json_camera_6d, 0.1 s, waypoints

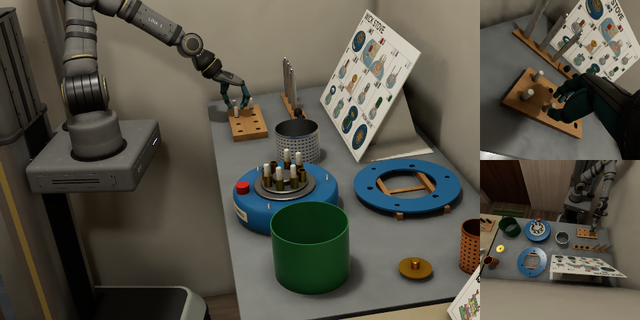R -12 -160 1766, 11 88 46, 99 -4 -16, 22, tips 13 22 104, 20 57 105, 5 57 105. Base. Camera 734, -10 -88 -46
{"arm": {"position": [-0.012, -0.160, 1.766], "rotation": [0.126, -0.472, 0.873, 0.986, -0.037, -0.162], "gripper": 0.022, "thumb": [0.013, 0.022, 0.104], "index": [0.020, 0.057, 0.105], "middle": [0.005, 0.057, 0.105]}, "base": [0.000, 0.000, 0.000]}

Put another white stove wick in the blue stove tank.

{"arm": {"position": [-0.011, -0.149, 1.772], "rotation": [0.127, -0.472, 0.872, 0.987, -0.028, -0.159], "gripper": 0.007, "thumb": [0.013, 0.028, 0.104], "index": [0.020, 0.047, 0.106], "middle": [0.005, 0.047, 0.106]}, "base": [-0.001, 0.001, 0.000]}
